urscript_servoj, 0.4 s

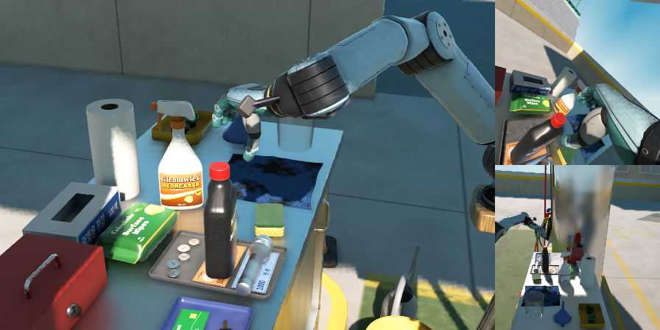R joints -26 41 52 64 90 -103 -79, 761 356 305, 33 -23 -92, 75 -53 40, 76, tips 15 1 124, 21 93 126, 4 93 126, -13 92 122, -27 95 107. Torso joints 722. Camera 475 1255 721, 25 -86 -45, -96 -28 0
servoj([-0.4603, 0.7237, 0.9010, 1.1219, 1.5676, -1.8035, -1.3794])
rq_move(52)
set_thumb([0.015, 0.001, 0.124])
set_index([0.021, 0.093, 0.126])
set_middle([0.004, 0.093, 0.126])
set_ring([-0.013, 0.092, 0.122])
set_little([-0.027, 0.095, 0.107])
set_torso([0.722])

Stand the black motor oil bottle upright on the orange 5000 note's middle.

servoj([-0.4840, 0.7132, 0.8932, 1.1044, 1.5759, -1.8207, -1.3918])
set_index([0.021, 0.092, 0.126])
set_ring([-0.013, 0.093, 0.122])
set_little([-0.027, 0.094, 0.107])
